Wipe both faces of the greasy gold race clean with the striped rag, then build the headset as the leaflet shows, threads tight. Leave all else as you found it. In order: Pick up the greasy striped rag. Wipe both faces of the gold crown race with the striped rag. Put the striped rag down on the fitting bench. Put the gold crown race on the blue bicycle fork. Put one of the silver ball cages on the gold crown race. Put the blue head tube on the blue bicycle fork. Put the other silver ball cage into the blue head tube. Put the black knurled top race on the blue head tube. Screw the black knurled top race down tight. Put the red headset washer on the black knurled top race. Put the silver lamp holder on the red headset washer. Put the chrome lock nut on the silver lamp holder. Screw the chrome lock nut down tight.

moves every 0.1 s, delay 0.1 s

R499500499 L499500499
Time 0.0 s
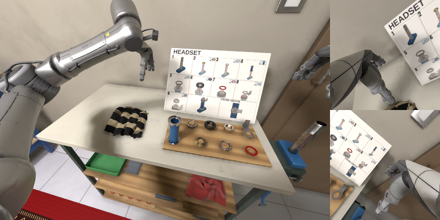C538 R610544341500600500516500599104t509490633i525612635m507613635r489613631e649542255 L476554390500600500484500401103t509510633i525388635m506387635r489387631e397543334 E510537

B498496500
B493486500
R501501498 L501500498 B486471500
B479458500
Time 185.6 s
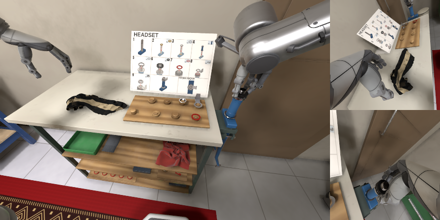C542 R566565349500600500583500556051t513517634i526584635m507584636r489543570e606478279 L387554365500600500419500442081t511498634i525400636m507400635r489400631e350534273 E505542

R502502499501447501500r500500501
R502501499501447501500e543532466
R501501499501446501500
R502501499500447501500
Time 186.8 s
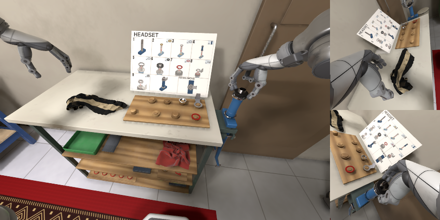C542 R566564349499600501456499590050t513518634i526584635m507584636r489543571e635499259 L387554365500600500419500442081t511498634i525400636m507400635r489400631e350534273 E505542

R501502498500503500500t501504500i500495500m500495500
R501502498500506500500t501505500m500495500
R501502498500512500500i500495500m500495500
R500502498499528500500t500499500i500495500m500495500e497499510
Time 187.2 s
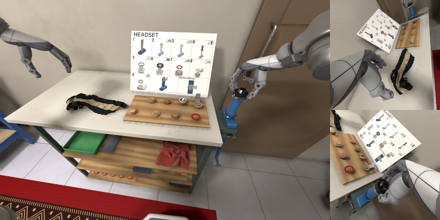C542 R567565349499600501462499592043t514520634i526580636m507579636r489543571e635499259 L387554365500600500419500442081t511498634i525400636m507400635r489400631e350534273 E505542

R500502498499545500500i500499500m500495500
R500501498500555500500t500505499i499497499m500497499
R500501498500557500500t501518497i499492498m499492497r500500497e465471534
R500500498500558500500t503529493i498486497m499486495
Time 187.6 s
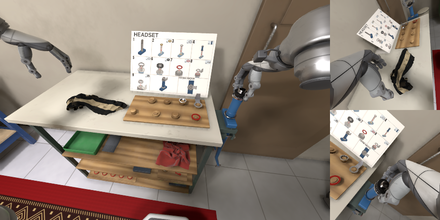C542 R567565349499600500514500599042t513520634i526579636m507578636r489543571e631497265 L387554365500600500419500442081t511498634i525400636m507400635r489400631e350534273 E505542

R500500498500559499500t503531491i498484496m499485494r500500497e447465539
R500500499499559499500t503531491i498483496m500484494r500500497
R500499499499558499500t503531491r500500497e443474536
R499500499499558499500t502532491r500500497
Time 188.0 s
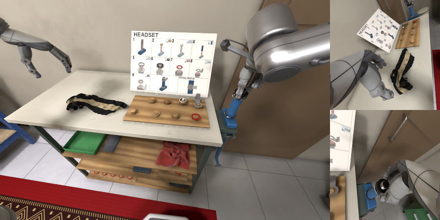C542 R567565348498600501582501558039t514522634i526577635m507576635r489544568e612484280 L387554365500600500419500442081t511498634i525400636m507400635r489400631e350534273 E505542

R499500499499558499500t502532491m499485495r500500497e446485529
R499500499499558500500t502532490i498485496r500501497e451491525
R499500499498559500500t502532490r500501497e451492521
R500501499498559500500t502532491e429483515
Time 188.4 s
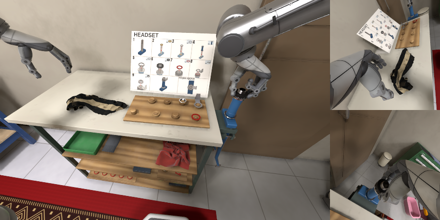C542 R567566348499600501598501480038t514522634i526577635m507576635r489544564e592478290 L387554365500600500419500442081t511498634i525400636m507400635r489400631e350534273 E505542

R500500499498557500500t502532491r500501498e409481511
R499498501500541500500t502533490m500486495e428491508
R500499502500519501500t502533490r500501499
R501499500500505501500t502531491i498483496r499502499
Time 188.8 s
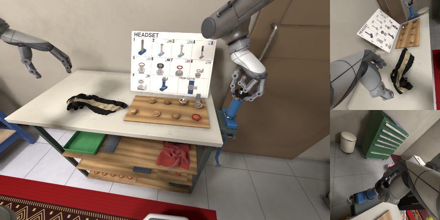C542 R567566348499600500559500419038t514523634i526577635m507576635r489545561e565472294 L387555365500600500419500442081t511498634i525400636m507400635r489400631e351534272 E505542

Rt502531491
Rt502531491
Rt501531491
Rt501525494i498487497m499487496
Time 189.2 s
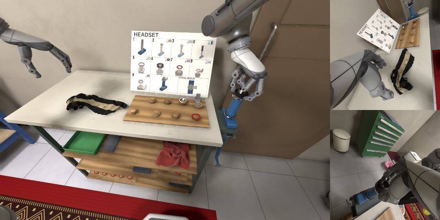C542 R566565348499600500555500416038t514522634i526577635m507577636r488547560e563473295 L387554365500600500419500442081t511498634i525400636m507400635r489400631e350534272 E505542

R501499500501499500500t500510498i499495499m500495498
R501498500501496500500t500499500i500501500m500501500
R501498499501481500500e516498495
R502498499500462500500i500501500e530495488
R502499499501450500500t500499500m500501500
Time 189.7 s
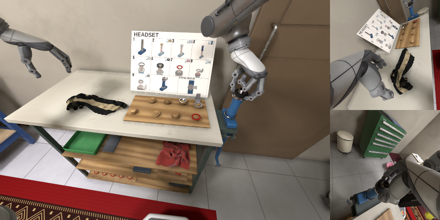C542 R567565348500600500568500427042t514521634i526580636m507579636r488547560e569471292 L387554365500600500419500442081t511498634i525400636m507400635r489400631e350534272 E505542

R501501499501447500500t500498500i500502500m500502500e535494481
R500501498501447500500t499496500i500505500m500506500r500499503e549501482
R501502499500446501500i500504500r501497506e564513484
R502501499500446501500t500499500m500503500r501497507e567519482
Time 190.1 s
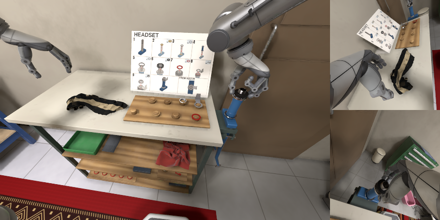C542 R567565348500600500599500483047t513518634i526582636m507581636r488547560e581470287 L388555365500600500419500442081t511498634i525400636m507400635r489400631e350534273 E505542

R502501499501447501500t500501500r501498507
R501501499501447501500r500499505e565529477
R500501499501447501500t500501500m500499499r500500504
R502502499501447501500t500501500
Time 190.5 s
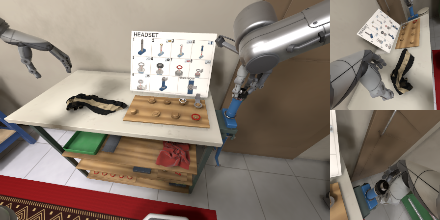C542 R567564349500600500578500563051t513517634i526584636m507584636r489543570e613482276 L387554365500600500419500442081t511498634i525400636m507400635r489400631e350534273 E505542

R502502499501447501500r500500501
R501501499501446501500e543532467
R501501499501446501500
R502501499500447501500
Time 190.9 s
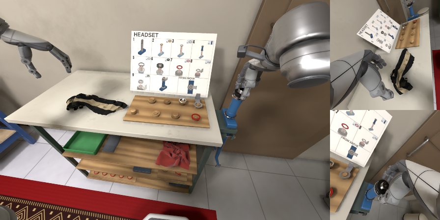C542 R566565349500600500514500599050t513518634i526584636m507583635r489544571e630495264 L387554365500600500419500442081t511498634i525400636m507400635r489400631e350534273 E505542

R502501500500450501500
R501500501501465501500e506506491
hold
R500500499501497501500
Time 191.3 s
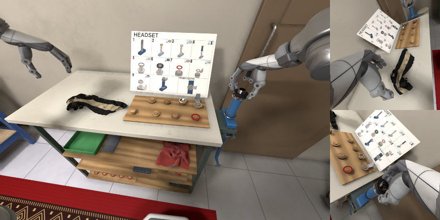C542 R567565349500600500459500591050t513518634i526584636m507583635r489544571e635499259 L387554365500600500419500442081t511498634i525400636m507400635r489400631e350534273 E505542

hold
hold
R501503499500501500500t500501500i499499500
R501504498499503500500t501505500i499495500m500496500
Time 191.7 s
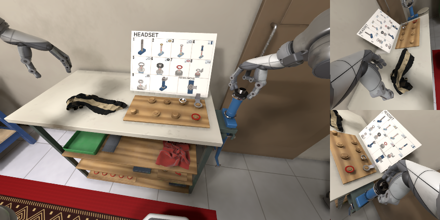C542 R567564349499600501457499590050t513518634i526584636m507583635r489544571e635499259 L387554365500600500419500442081t511498634i525400636m507400635r489400631e350534273 E505542

R501503498499506500500
R500502498500512500500t501505500i500495500m500496500
R500501498500528500500t500499500i500499500m500496500e498500509
R500501498500543500500m500496501
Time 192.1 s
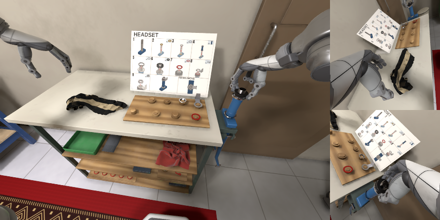C542 R567565349500600500465500594043t514521634i525580636m507579635r489544571e635499259 L387554365500600500419500442081t511498634i525400636m507400635r489400631e350534273 E505542

R501501499501541500500t500504499i500497499m500499500
R500501499501530500500t501517497i499491499m500494498r500500498
R500501499500522500500t503529493i499486497m500489495r500500497
R501501499500519500500t503533490i498484496m499486495r500500497
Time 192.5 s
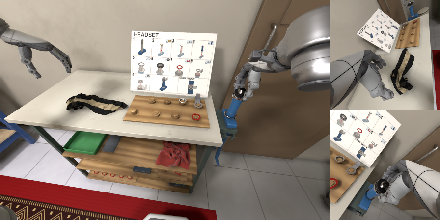C542 R567565349499600501516499599042t514521634i526579635m507578635r489544571e631497265 L387554365500600500419500442081t511498634i525400636m507400635r489400631e350534273 E505542

R500501499500519500500t503533490i498483496r500500497
R500500499499521499500t503533490r500500497e481484515
R501500499499533500500t503532491m500487496r500500497
R500501499499547500500t503532491r500500497e455471531
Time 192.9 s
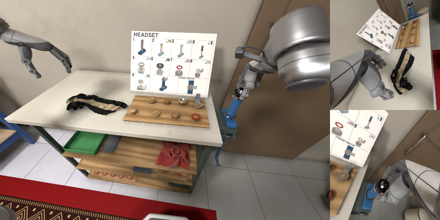C542 R567565349499600500547500588039t514522634i526578635m506576635r489544566e622490273 L387554365500600500419500442081t511498634i525400636m507400635r489400631e350534273 E505542

R500501499499556500500t503532490r500501497
R500500499499558499500t503533490r500501497e443475535
R500501499499558499500t503533490r500501497
R500501499499559499500t503533490r500501498e447486529
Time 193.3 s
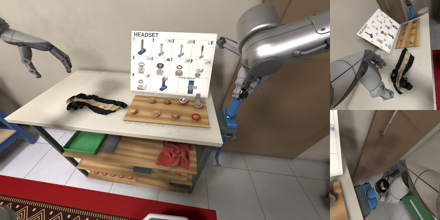C542 R567565348499600501595501530039t514522634i526578635m506576635r489545563e602480286 L387554365500600500419500442081t511498634i525400636m507400635r489400631e350534273 E505542

R500501499499559500500t503533490e452491525
R500501499499558500500t503533490r500502499e451491521
R500502498498558500500t503533490e428482514
R500501499498557500500t503533490e409481510
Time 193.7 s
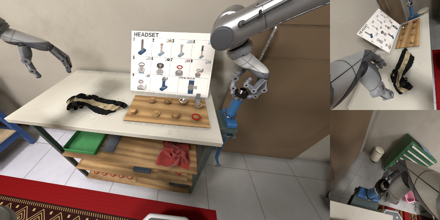C542 R567566348500600501592501460039t514522634i526578635m506576635r489546561e588477292 L388554365500600500419500442081t511498634i525400636m507400635r489400631e350534273 E505542

R500499501500541501500t503533490m500489496e430491508
R500500501501519501500t503533490
Rt502532490m500487495
Rt502532491
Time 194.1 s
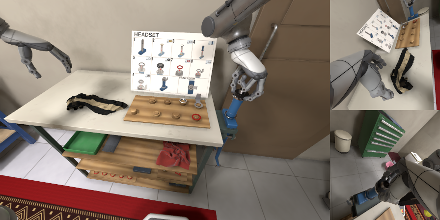C542 R566566348499600500555501417039t514523634i526578636m506577635r489547560e562473295 L388554365500600500419500442081t511498634i525400636m507400635r489400631e350534272 E505542

Rt502532491
Rt502532491m501487496
R501500499t502526493i498486497m501490497
R501499499t500510498i499495499m500496499
R501499499500497500500t500499500i500501500m499500500
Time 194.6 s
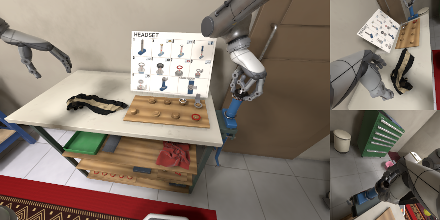C542 R566566348499600500555500417039t514523634i527578636m507577635r489547560e562473295 L387554365500600500419500442081t511498634i525400636m507400635r489400631e350534272 E505542

R502499499500480500500m499500500e518499495
R502499498501462500500i500501500m500501500e532496488
R502499498501451500500t500500499
R502500498501447500500t500499500i500502500m500502500e535494481
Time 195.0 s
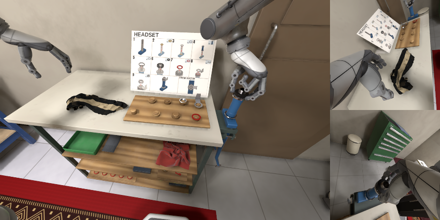C542 R567565348500600500575500434043t514520634i527580636m506579635r489547560e569471292 L388554365500600500419500442081t511498634i525400636m507400635r489400631e350534272 E505542

R501501498500446500500t499496500i500505500m500506500r500499503e549501482
R501502499500447501500t499496500i499503500m501505500r500499505e565513484
R502502499501447501500t500499500m501503500r500499506e567520483
R502501500501447501500r500499506
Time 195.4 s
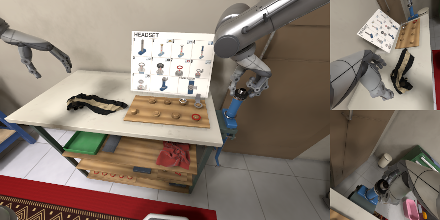C542 R567565348500600499600500503051t513516634i526584636m506583635r489546563e587472285 L388554365500600500419500442081t511498634i525400636m507400635r489400631e350534273 E505542

R501501499501447501500r500499505e565529477
R501501499501447501500t500501500r500498504
R503502499501447501500
R502502499500447501500
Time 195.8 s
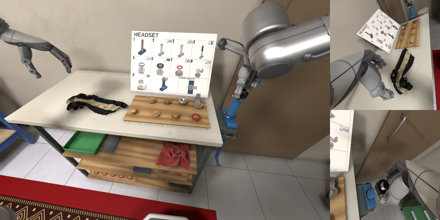C542 R567565349500600500565500576050t513517634i526584636m507584635r489544570e619486273 L387554365500600500419500442081t511498634i525400636m507400635r489400631e350534273 E505542

R501502499500447501500r500500501e542531467
R501502499500447501500
R502501499500448501500
R502501500501450501500
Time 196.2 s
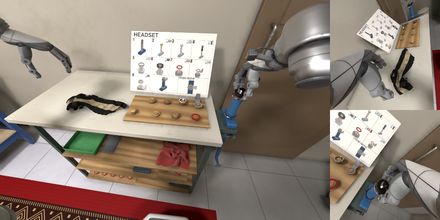C542 R566565349501600499495501600050t513517634i526584636m507584635r489544571e633497262 L387554365500600500419500442081t511498634i525400636m507400635r489400631e350534273 E505542

R502501501501465502500e507507491
R501501500501484502500
hold
hold
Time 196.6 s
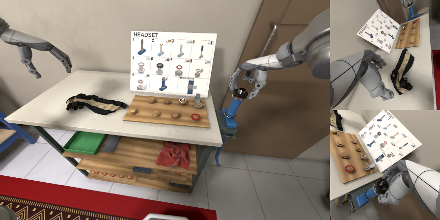C542 R567565349500600501456499590050t513518634i526584636m507584635r489544571e635499259 L387554365500600500419500442081t511498634i525400636m507400635r489400631e350534273 E505542

R501502499499502500500t500501500i500498500m500499500
R501503499499503500500t501505500i500495500m500495500
R500503499500507500500i500494500
R500502498500513500500t501505500i500494500m500495500
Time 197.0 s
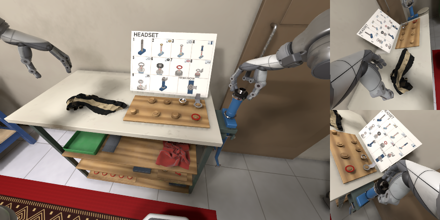C542 R567565349500600500459500591045t513519634i526580636m507581635r489544571e635499259 L387554365500600500419500442081t511498634i525400636m507400635r489400631e350534273 E505542

R500502498500529500500t500499500i500499500m500495500e497500510
R501501498500543500500m500498500
R501501499500540500500t501510498i499492498m500495498r500500499
R500500499500529500500t502523495i498487497m500490496r500500497
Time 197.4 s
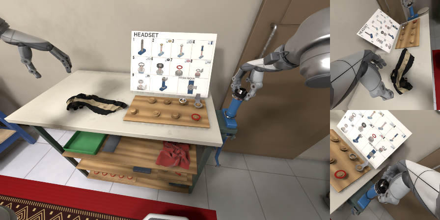C542 R567566349499600500494500600043t513519634i526580636m507578636r489544571e633499262 L387554365500600500419500442081t511498634i525400636m507400635r489400631e350534273 E505542

R500501498500522500500t503533491i498483496m499485495
R500500498500520499500t503532491r500500497
R500500499500519499500t503531491i498483496r500500497
R500500499500520500500t502528492i498484496r500500497e482485514
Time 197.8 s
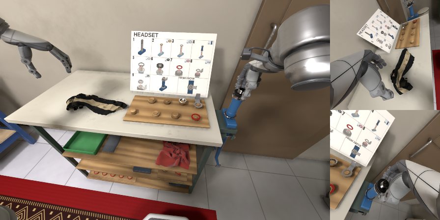C542 R567566349499600500530500596039t514523634i526578635m506577635r489544568e628494268 L387554365500600500419500442081t511498634i525400636m507400635r489400631e350534273 E505542

R500500499500532500500t502529492i498484496r500500497
R500500499500546500500t502531491i498483496m500486495r500500497
R500500499499543499500t502528492i498484496m500488495r500501497e458477528
R500500499499530499500t502531491i498483496m500486495r500501497
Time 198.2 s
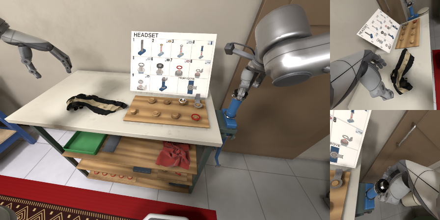C542 R567566348499600500568501573038t514522634i526577635m506576635r489544564e618487277 L387554365500600500419500442081t511498634i525400636m507400635r489400631e350534273 E505542

R500500499500521499500t502531491
R500500499500519500500t502531491r500501498
R500500499500519500500t502528492i498485496m500488496
R500500499499519500500t502531491i498483496m500486496r499501499
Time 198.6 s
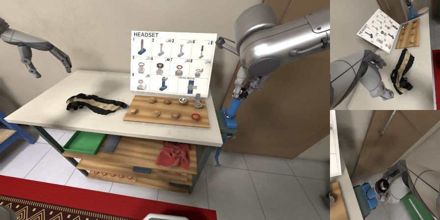C542 R567565348499600500590500544038t514522634i526577636m506576635r489545561e608482283 L387554365500600500419500442081t511498634i525400636m507400635r489400631e350534273 E505542

R500500499499519500500t502531491r499501499
R500500499500520500500t502531491m500486495e481494510
R500501499500519500500t502531491
R500501499500519500500t502531491
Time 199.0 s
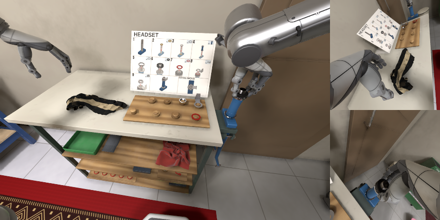C542 R567565348500600500598500518038t514522634i526577636m507576635r489546560e601480287 L387554365500600500419500442081t511498634i525400636m507400635r489400631e350534273 E505542

R500500499499519500500t502531491
R500500499499521500500t502531491e479494509
R500501500500533501500t501529492i498484496m499487495
R500501499500545500500t500523494i498487497m499490496e465495515
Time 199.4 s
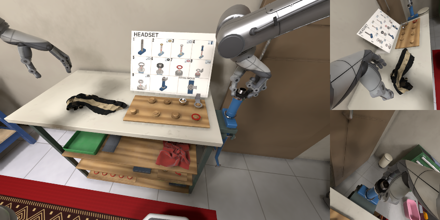C542 R566566348500600500599500490038t514522634i526577636m507576635r488546560e594479290 L387554365500600500419500442081t511498634i525400636m507400635r489400631e350534272 E505542

R500501499499542500500t501526493i498485496m499488496e457490511
R500500500499530500500t501530492i497484496m500487496e455487505
R500500499500522500500t502531491e459488502
R501501499500519500500t501531491m500486495e462492503
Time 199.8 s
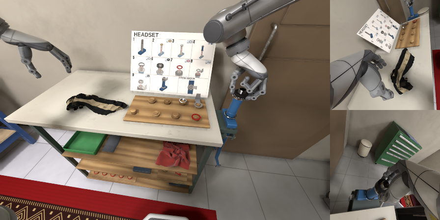C542 R566566348500600500578500437038t514522634i526577636m507576635r488546560e575474294 L387554365500600500419500442081t511498634i525400636m507400635r489400631e350534272 E505542

R501501499500519500500t500524494i498486497m500489497e464495504
R501500500500519500500t500522495i499488497m500491497e467499505
R501500500500515501500t500522495e476502505
R501500500t500524494i498487497m499490496
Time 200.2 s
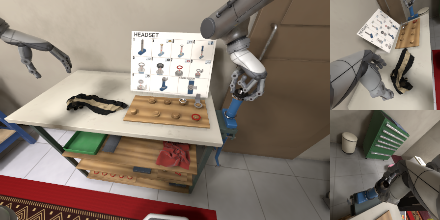C542 R566566348500600500558500419039t514522634i526577636m507577635r488546560e562473295 L387554365500600500419500442081t511498634i525400636m507400635r489400631e350534272 E505542

R501500500500502500500t501527493i498485496m499488496
Rt501530492i498483496m499486495
Rt501531491
Rt501531491
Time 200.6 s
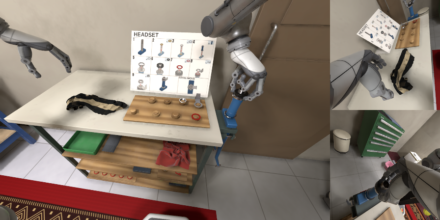C542 R566565348499600500555500416039t514523634i526577636m507577635r488546560e561473295 L387554365500600500419500442081t511498634i525400636m507400635r489400631e350534273 E505542

Rt501525493i498486496m500488496
Rt500510498i499495499m500495499
R502499499500496500500t500499500i500501500m500501500
R502499499500480500500e521498495
R502499499501462500500t500499500e534495488
R502500499501450500500i500501500m500501500
